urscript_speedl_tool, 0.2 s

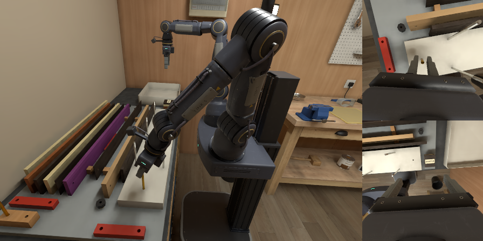R -84 218 1186, 0 100 0, 3 0 100, 110. L -118 448 450, -39 91 12, 30 0 95, 22. Base. Camera 590, 2 47 88, 100 -4 0

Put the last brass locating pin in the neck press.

speedl(in_tool([-0.002, -0.001, -0.001, 0.00, 0.00, 0.00]), a=5) # right
rq_move(0) # right
speedl(in_tool([0.130, -0.042, -0.108, 0.08, 0.00, -0.11]), a=5) # left
rq_move(190) # left
set_base([0.000, 0.000, 0.00])
